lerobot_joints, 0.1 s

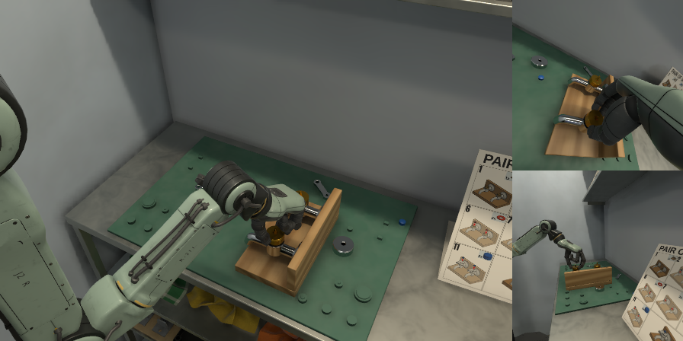R joints 14 -8 128 4 -83 -5, 491 -68 119, 0 0 -100, 99 -14 0, 32, tips 19 30 148, 31 81 150, 8 81 149, -13 50 69. Torso joints 755. Base. Camera 7 -443 841, 56 49 -66, 64 -77 -3
{"j1.pos": 13.9, "j2.pos": -8.0, "j3.pos": 127.8, "j4.pos": 3.9, "j5.pos": -83.0, "j6.pos": -5.2, "grip.pos": 28, "thumb_x.pos": 18.6, "thumb_y.pos": 30.1, "thumb_z.pos": 148.3, "index_x.pos": 30.8, "index_y.pos": 81.2, "index_z.pos": 149.7, "middle_x.pos": 7.7, "middle_y.pos": 81.3, "middle_z.pos": 149.3, "ring_x.pos": -13.3, "ring_y.pos": 49.6, "ring_z.pos": 69.4, "t1.pos": 755.1, "forward.pos": 0.0, "left.pos": 0.0, "turn_left.pos": 0.0}

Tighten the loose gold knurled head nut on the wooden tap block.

{"j1.pos": 6.6, "j2.pos": -8.3, "j3.pos": 128.2, "j4.pos": -10.5, "j5.pos": -84.1, "j6.pos": 14.8, "grip.pos": 15, "thumb_x.pos": 21.4, "thumb_y.pos": 44.0, "thumb_z.pos": 145.3, "index_x.pos": 29.8, "index_y.pos": 75.0, "index_z.pos": 148.6, "middle_x.pos": 7.6, "middle_y.pos": 75.2, "middle_z.pos": 148.2, "ring_x.pos": -13.3, "ring_y.pos": 50.2, "ring_z.pos": 67.8, "t1.pos": 755.0, "forward.pos": -0.1, "left.pos": 0.0, "turn_left.pos": 0.0}
